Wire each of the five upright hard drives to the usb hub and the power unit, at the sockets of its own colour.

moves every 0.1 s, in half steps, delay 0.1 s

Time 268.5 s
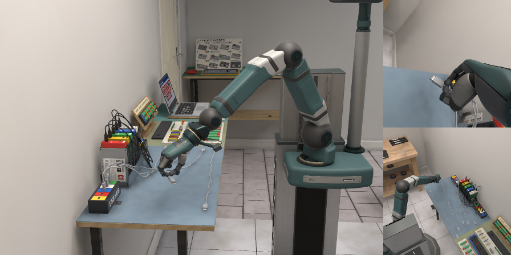C516 R475637584466594501424473441000t518536606i519551608m506545564e581549637

R467482501521482527500t501508496
R464484500521482527500t501507497
R462488501522484526500t501509496i497493496
R462490501522486526500t501507497i496495497
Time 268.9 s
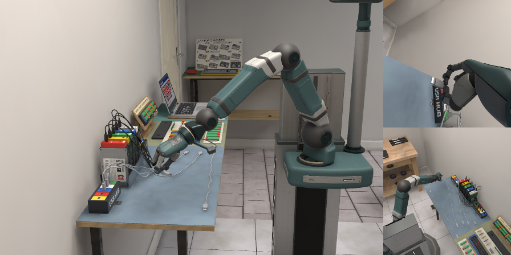C516 R467633585447584509439469427000t517536607i524550608m506545563e578551636

R462492501523486528500t502508496i497494496
R461496502523486528500i500492495
R458498502523488528500t502510495i501491494
R460502501523490528500t502508496i502493495
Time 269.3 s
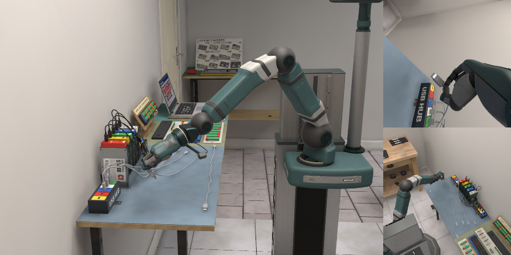C516 R457631585430570516454473416000t517537607i519551608m506545563e574553634

R458502502523490528500
R456506503525490527500
R456508503525492527500i502492495
R453508502526492528500
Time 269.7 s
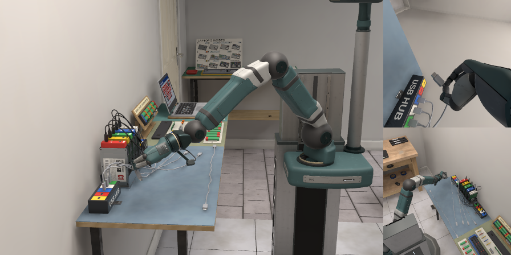C516 R447630586416550521465481408000t517537607i519551608m506545563e567558632

R451506502526494528500i502493495
R447508504527496525500
R447508504527496525500t501509495i502492494
R449510503524498525500t501511494i502490493
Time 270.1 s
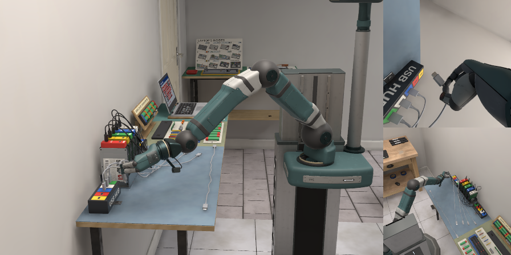C516 R436631587407528525472494404000t518537607i519551608m506545563e559565630

R451510502517500518500t501512493i502489492
R451512502508502509500t502513492i503488491
R456512503t502515492i503487490
R467510501501502502500t502515491i503486489
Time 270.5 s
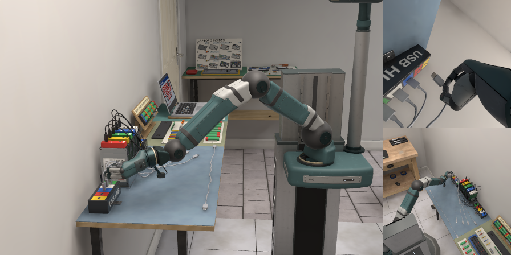C516 R425633588405512527473503404000t517537606i520551608m506545563e551574628

R478506500
R487504499
hold
R497500499
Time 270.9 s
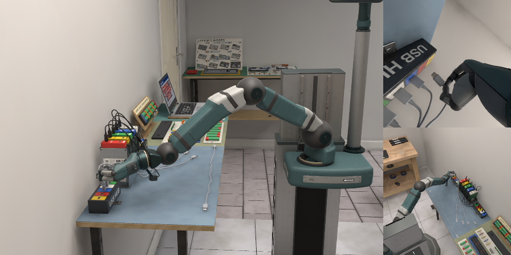C516 R419635588405512528472503404000t517537607i519551608m506545563e548579628

hold
R500500500
hold
hold
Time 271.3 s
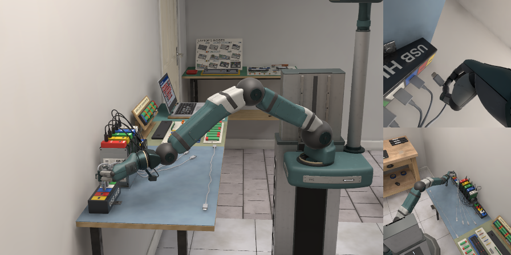C516 R419635588405512528472503404000t517537607i519551608m506545563e547579628

hold
hold
hold
hold
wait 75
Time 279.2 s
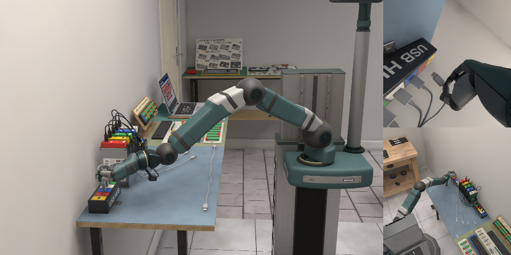C516 R419635588405512528472503404000t517537607i519551608m506545563e548579628

hold
hold
R500504500501500502500
R502508499503500505500
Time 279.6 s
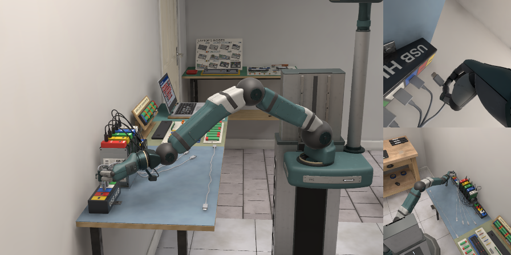C516 R419635588405511528472503404000t517537607i519551608m506545563e548579628

R502512499506498506500
R502512499507498507500
R500512500506500508500
R500514500506500508500t502512493i503489492
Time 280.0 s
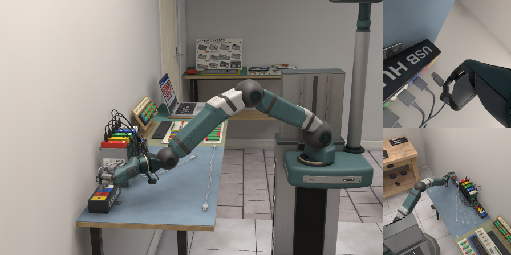C516 R419637588404505528472506404000t517537607i519551608m506545563e547580627

R500514500506500508500t501507496i502493495
R502512499506500508500
R502512499504500507500
R500514500
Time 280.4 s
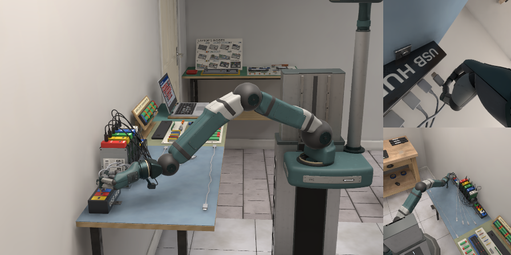C516 R419639588404499528472508404000t517537607i519551608m506545563e545583626

R500512500
R502510499
R503510498
R503512498501500497500t501508496
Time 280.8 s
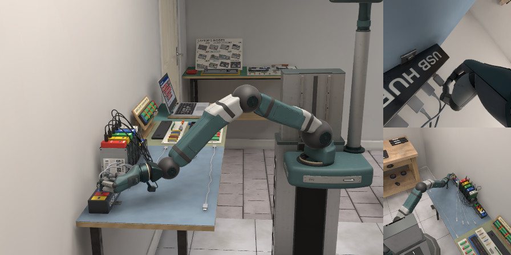C516 R419641588404497528472508404000t517537607i519551608m506545563e544585626

R502514499499500491500t502510495i502491494
R501516502497500488500t502511494i502490493
R501520502498500489500t503513493i503488492
R500522500t503514492i503487491
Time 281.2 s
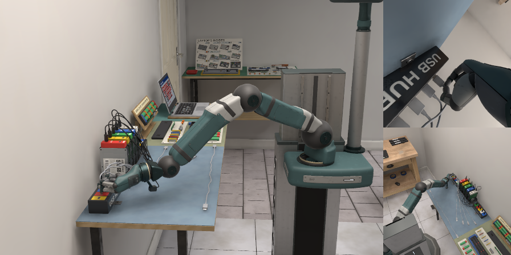C516 R420642587404503528473508404000t516537607i519551608m506545563e545584626

R500524500t504516491i503486490
R500528500501500497500i503486489
R498530501
R499528503
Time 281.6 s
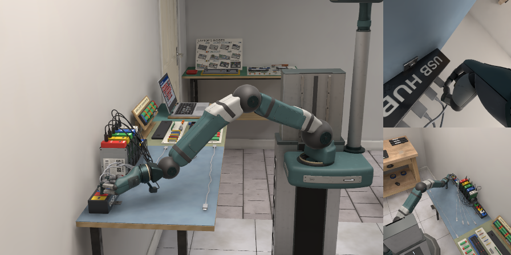C516 R420644587404504528473508404000t515537607i519551609m506545563e544585626

R498532501
R500536500
R497504499500500500500
R497502499501500497500
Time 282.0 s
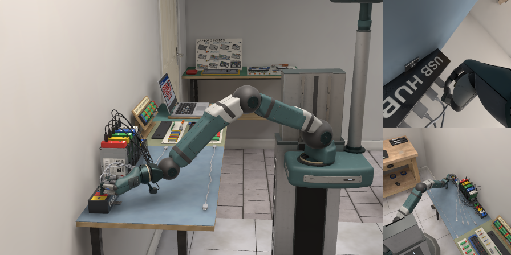C516 R420644587404503528473507404000t514537607i519551609m506545563e544585626

hold
R500506500502500499500
hold
hold
R500500500500500500500
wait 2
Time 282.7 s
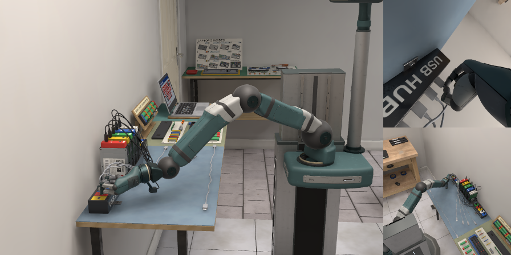C516 R419644587404504528473508404000t515537607i519551609m506545563e544585626

hold
Ri503485489
Rt504513492i502489491m500500502
Rt503504497i500499496m500499505
Rt503497499i499509499m500500506
Rt503494500i499512500m500499508
Rt502493501i498511501
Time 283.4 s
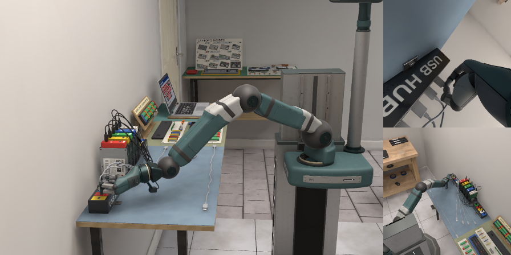C516 R419644587404504528473507404000t516537606i519553606m506544567e544584626

Rt501496501i499505501m500499505
Rt500499500m500500502
R500500500m500500502
R506500498
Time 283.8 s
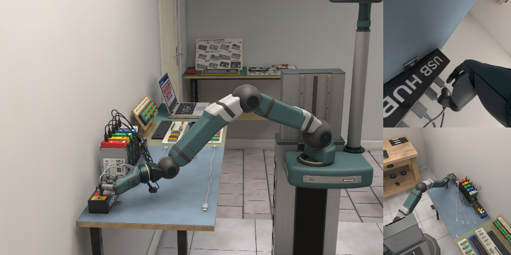C516 R419644587404504528473508404007t518531607i518563608m506543573e544585626

R515502497501498497500
R527498494
R536492493500498500500
R542488491500496500500
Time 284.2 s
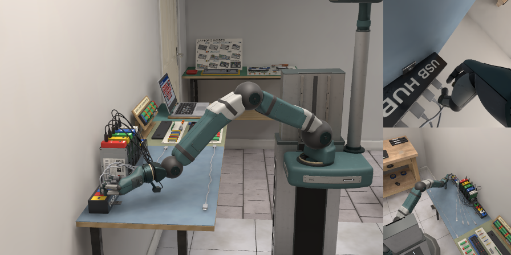C516 R424644586404505526474508404007t518531606i518563608m506543574e546582626

R545484489500496500500t500498500i500502500
R547486490494498494500
R544494497486500486500
R543498503481502479500
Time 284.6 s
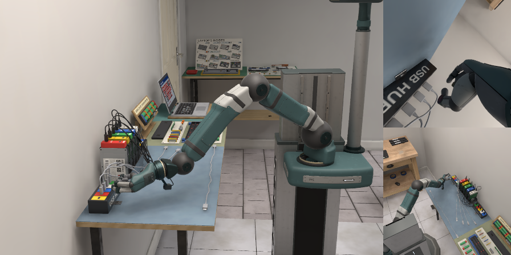C516 R434641584403509524477505403009t518530606i518565608m506543574e551575626

R544498504476504475500
R544498504475504473500
R542500505475506473500
R539500505475506473500
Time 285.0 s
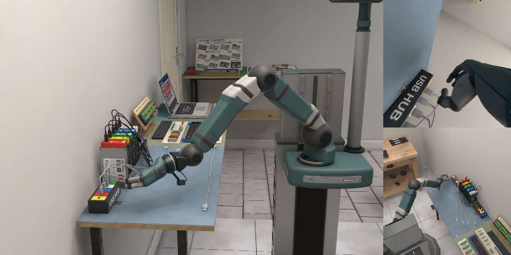C516 R443642585407530523474493404010t518529606i518565608m506544574e558567628

R538498503475508473500
R538498503478508474500
R537498504478508474500
R534500504478510474500
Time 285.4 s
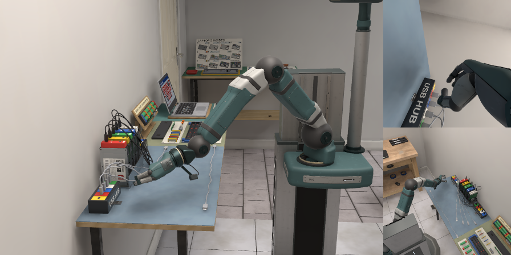C516 R452643585417551520466482408010t518529606i518565608m506544574e564561630

R533500502475512473500
R534500504476512475500
R534498504478512474500
R534498504478514474500
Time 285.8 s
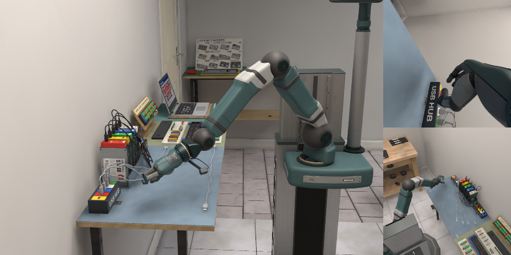C516 R460643586430570516454473415010t518529606i518565608m506544574e569556632

R531500503478514474500
R531500503480514475500
R531500503480516475500
R532500505479518476500
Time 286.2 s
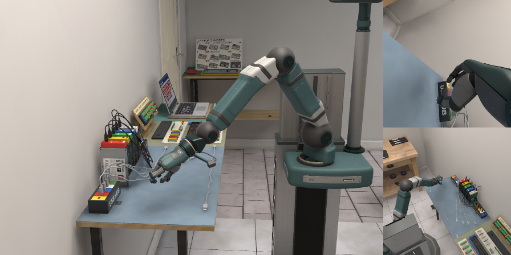C516 R468644587446584510440471426010t518529606i518565608m506544574e574553634

R532502505479518476500
R534502504480518475500
R534502504482518476500
R532504505482520476500
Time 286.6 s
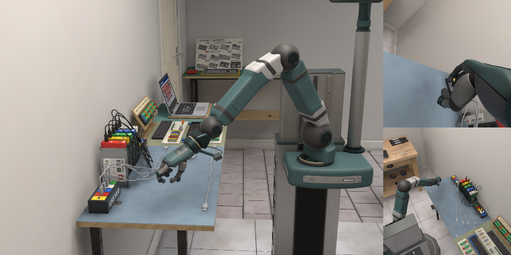C516 R476645587464593502425473440010t518529606i518565608m506544574e578551636

R534506504482520476500
R534506504483520475500
R537508504483522475500
R538510506484522477500
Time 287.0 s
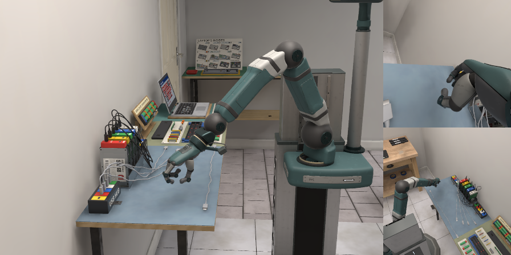C516 R484646588481598494413480456010t518529606i518565608m506544574e582549638

R538512506484522477500
R539516505484522477500
R539516505486522478500
R534516504489518483500
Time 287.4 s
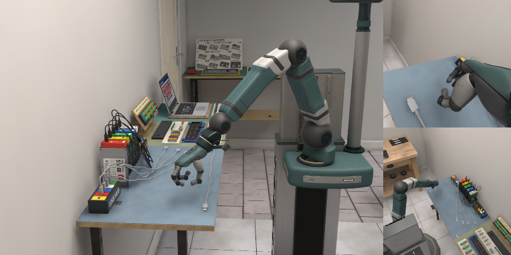C516 R493649589496599484404492473010t518529606i518565608m506544574e585547639

R524512503492512488500
R516510502496508491500
R510506501498504494500
R504502499499502498500
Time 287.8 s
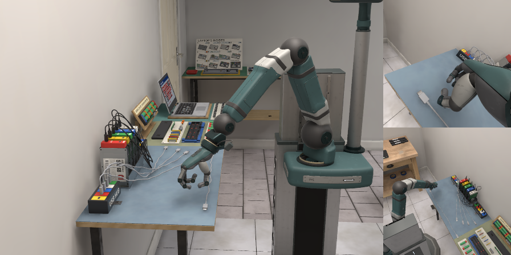C516 R498652589503598478402499482010t518529606i518565608m506544574e587547639

R502500499
hold
hold
hold
R513502498499500498500
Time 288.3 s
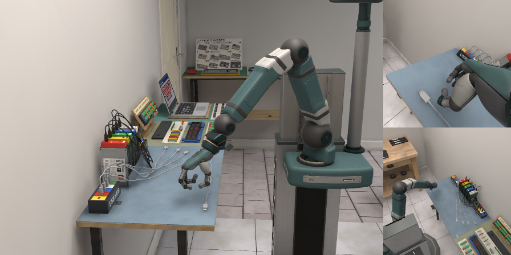C516 R499652589503598478401499483010t518529606i518565608m506544574e587547639

R527508497
R535522495497500499500
R537536497497500499500
R524542496499500498500
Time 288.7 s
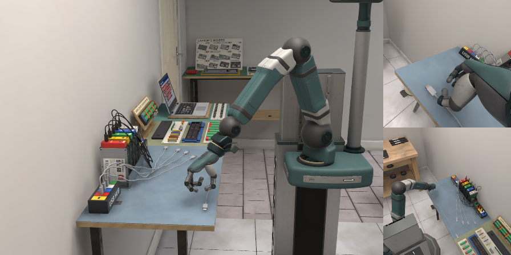C516 R505655588504597476401500483010t518529606i518565608m506544574e588546639

R509540496
R502534499
R500528500
R500524500
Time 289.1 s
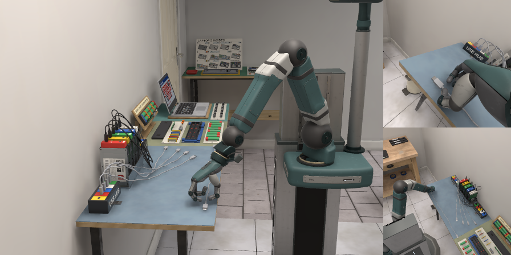C516 R507663588505597476402500483010t518529606i518565608m506544574e585548637

R500520500
R500512500
hold
hold
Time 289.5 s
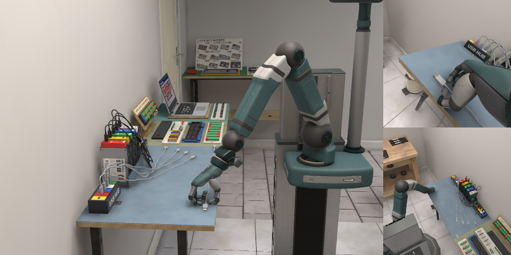C516 R507667588504597476402500483010t518529606i518565608m506544574e582549636

Rt499505500i500495500
Rt500505500
hold
Ri501495500
Ri501495500
